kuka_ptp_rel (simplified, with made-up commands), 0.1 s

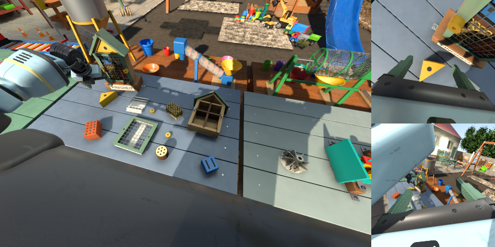R joints 105 37 -19 141 -108 77 18, 374 -92 553, 60 80 -7, 74 -52 42, 110. L joints 86 66 -57 73 -116 71 35, 588 598 101, 34 20 -92, 49 -87 -1, 97. Torso joints 399. Base. Head 15 56. Camera 186 18 531, 54 15 -83, 26 -97 0

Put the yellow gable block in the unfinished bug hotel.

L: PTP_REL {A1 -0.03, A2 -0.09, A3 -0.03, A4 0.34, A5 -0.18, A6 0.13, A7 0.42}
